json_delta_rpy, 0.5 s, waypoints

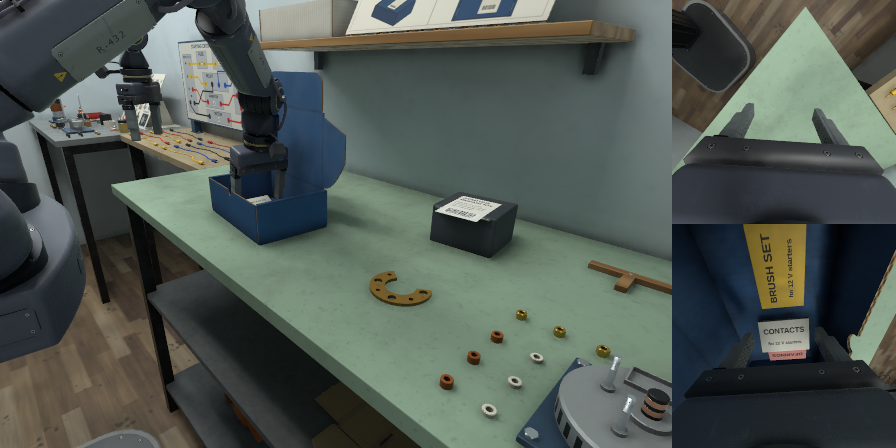R 520 21 43, 0 21 -98, -100 -1 0, 88. L 386 361 152, 0 0 -100, 71 71 0, 85. Base. Camera 171 -731 315, 55 74 -38, 80 -60 0

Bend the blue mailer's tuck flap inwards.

{"right": {"position": {"x": -2.9, "y": -33.4, "z": 95.9}, "rotation": {"roll": 0.1, "pitch": -0.1, "yaw": -0.7}}, "left": {"position": {"x": -0.3, "y": -1.0, "z": 0.3}, "rotation": {"roll": 0.1, "pitch": 0.0, "yaw": 0.0}}}
